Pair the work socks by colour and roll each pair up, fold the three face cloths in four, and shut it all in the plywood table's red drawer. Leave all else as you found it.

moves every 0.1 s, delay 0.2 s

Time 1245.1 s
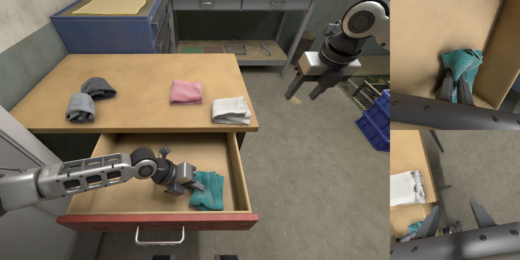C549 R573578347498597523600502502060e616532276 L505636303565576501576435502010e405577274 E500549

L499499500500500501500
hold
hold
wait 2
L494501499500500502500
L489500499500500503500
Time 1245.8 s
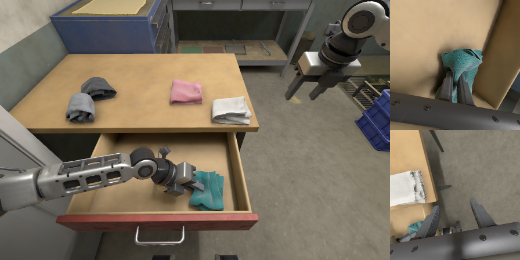C549 R573578347498597523600502502060e616532276 L504636303566576502575434501010e405577273 E500549

L487499499
L488499500499500502500
L493499500
hold
hold
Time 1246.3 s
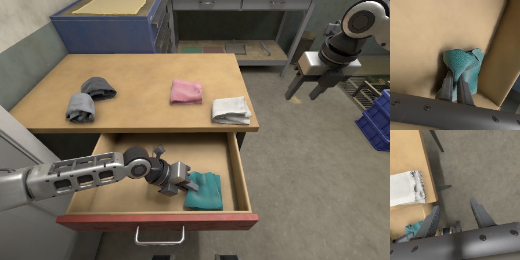C549 R573578347498597523600502502060e616532276 L500635303563577501577437502009e402575272 E500549

L501497501501500500527
L501494501501500499500
L501495501
L500497501
L494495500
L487492499500500501500
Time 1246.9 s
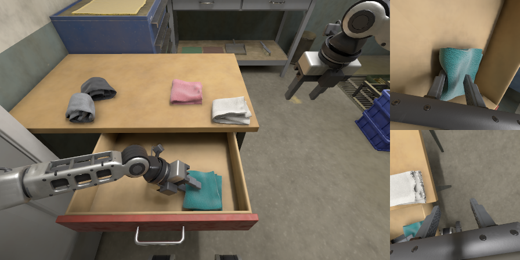C549 R573578347498597523600502502060e616532276 L499634303564577502577436501036e401574272 E500549

L484491499500500502500
L483490500500500502504
L483490500
L485490500500500502506
L489487502500499505500
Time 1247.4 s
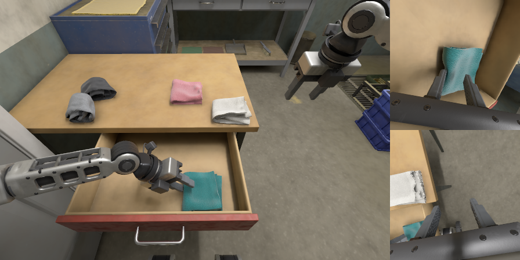C549 R573578347498597523600502502060e616532276 L493630303562578502578438501036e396570271 E500549

L494482504500499507503
L496480505501500508500
L497481505501500508500
L497481505501499508500
L497480505500499508505
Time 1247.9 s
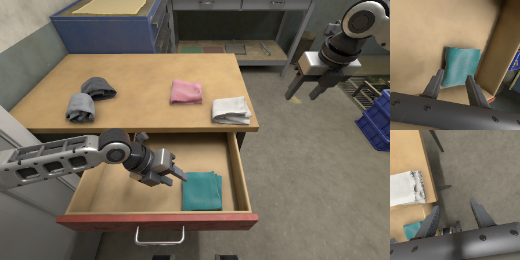C549 R573578347498597523600502502060e616532276 L488621304555584503584445502045e393565272 E500549

L496480505500500508500
L496482505501500508500
L498489503
L500496501
hold
